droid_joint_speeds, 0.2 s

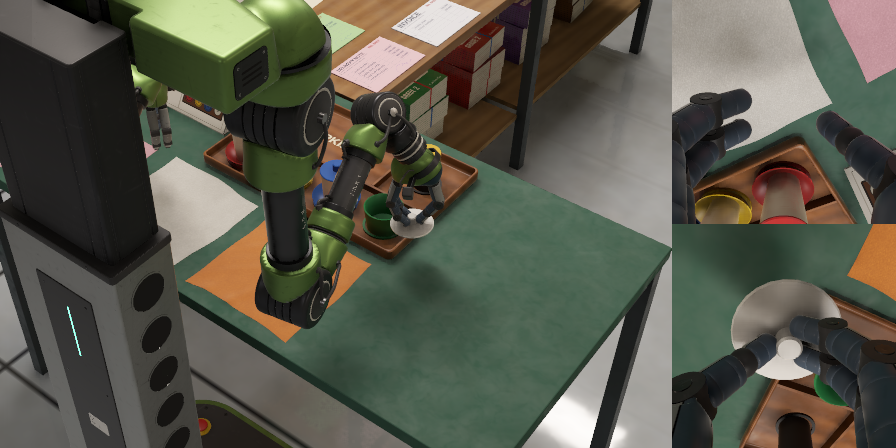R joints -10 -4 126 -40 -105 -124, 429 -227 900, -1 -1 -100, -47 89 0, 8, tips 0 -12 145, 12 12 146, -12 13 146. L joints 13 -23 143 -25 -88 -145, 322 325 903, 0 0 -100, 58 81 0, 44, tips 0 31 146, 12 -30 147, -12 -30 147. Torso joints 606. Base. Camera -771 -979 2168, 58 45 -67, 61 -79 -1

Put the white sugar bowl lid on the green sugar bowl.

[-0.38, 0.26, -0.27, 0.05, 0.05, -0.05, 1.00, 0.000, 0.000, 0.000, 0.000, 0.000, 0.000, 0.000, 0.000, 0.000, 0.00, 0.00, 0.00, 0.00, 0.00, 0.00, 0.65, 0.000, 0.000, 0.000, 0.000, 0.000, 0.000, 0.000, 0.000, 0.000, 0.000, 0.000, 0.000, 0.00]
